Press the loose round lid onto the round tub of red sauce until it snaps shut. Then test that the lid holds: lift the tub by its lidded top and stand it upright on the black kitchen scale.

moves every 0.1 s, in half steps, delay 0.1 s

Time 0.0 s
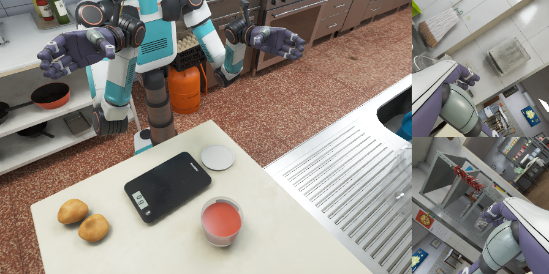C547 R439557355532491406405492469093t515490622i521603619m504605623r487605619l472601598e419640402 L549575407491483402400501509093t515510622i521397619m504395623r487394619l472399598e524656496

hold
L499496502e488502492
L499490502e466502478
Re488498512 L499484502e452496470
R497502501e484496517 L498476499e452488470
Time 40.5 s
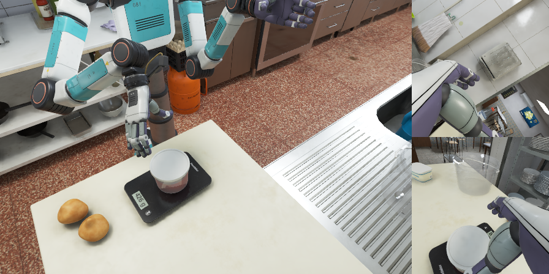C547 R469619365547587488472503404093t514470609i521624605m504625609r488625606l470619584e382617403 L548553406491483402400501509093t515510622i521397619m504395623r487394619l472398598e493634477

hold
hold
hold
hold
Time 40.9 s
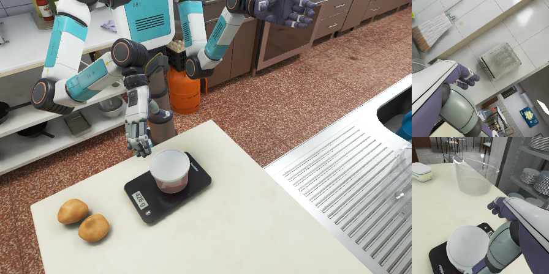C547 R469619365547587488472503404093t514470609i521624605m504625609r488625606l470619584e382617403 L548553406491483402400501509093t515510622i521397619m504395623r487394619l472398598e493634477

hold
hold
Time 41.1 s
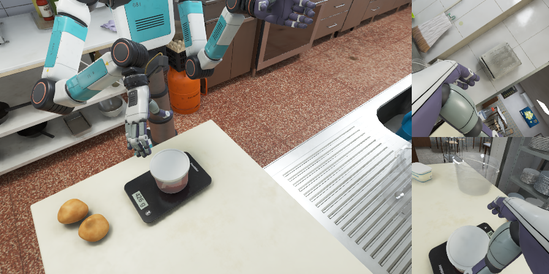C547 R469619365547587488472503404093t514470609i521624605m504625609r488625606l470619584e382617403 L548553406491483402400501509093t515510622i521397619m504395623r487394619l472398598e493634477

hold
hold
L499500502
hold
L499500502
L501500498
hold
R499498502 L498498499
hold
hold
L501498503
hold
hold
L499500502
done
